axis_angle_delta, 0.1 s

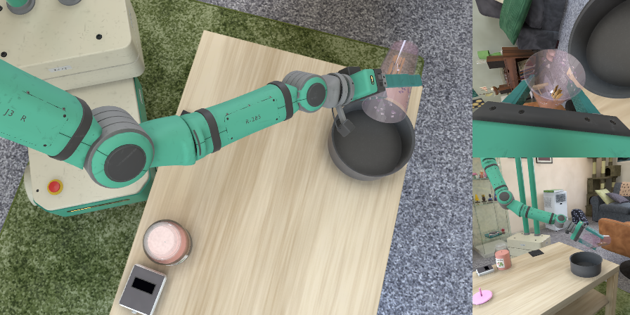R 86 817 616, -5 88 -47, -14 -47 -87, 86. Camera 404 383 1591, -23 4 -97, 20 98 0

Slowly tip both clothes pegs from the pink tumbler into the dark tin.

position: -0.7 1.0 -0.2; rotation: 0.30 0.89 -0.35 8.6; gripper: 8.2
